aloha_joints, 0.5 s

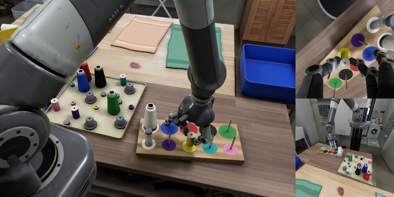R joints 26 50 -4 110 8 24 -107, 498 -226 906, 2 4 -100, 50 86 4, 23, tips 0 -24 175, 30 95 177, 0 22 177, -30 94 176. Torso joints 936. Base. Camera -98 -311 1620, 68 28 -68, 39 -92 0
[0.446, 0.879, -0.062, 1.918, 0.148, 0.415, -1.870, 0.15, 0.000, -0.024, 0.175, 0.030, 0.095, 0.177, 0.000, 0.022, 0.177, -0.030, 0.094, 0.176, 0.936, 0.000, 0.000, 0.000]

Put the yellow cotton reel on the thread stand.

[0.456, 0.911, -0.052, 1.908, 0.155, 0.384, -1.866, 0.11, 0.000, -0.023, 0.175, 0.030, 0.095, 0.177, 0.000, 0.021, 0.177, -0.030, 0.095, 0.176, 0.936, 0.000, 0.000, 0.000]
